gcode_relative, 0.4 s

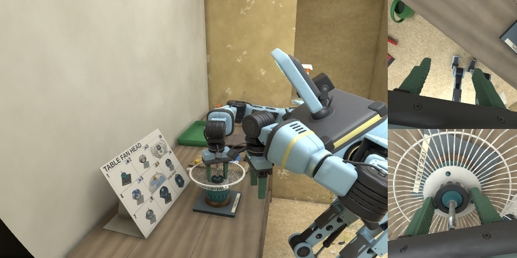R 545 -15 122, 1 0 -100, 99 15 0, 58. L 465 251 223, -1 0 -100, 0 -100 0, 66. Base. Camera 710 975 692, -8 -94 -33, -99 10 -6

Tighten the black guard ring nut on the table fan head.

T1 G91 G1 X0.0 Y0.0 Z0.0 A0.0 B0.2 C50.2 S58.4
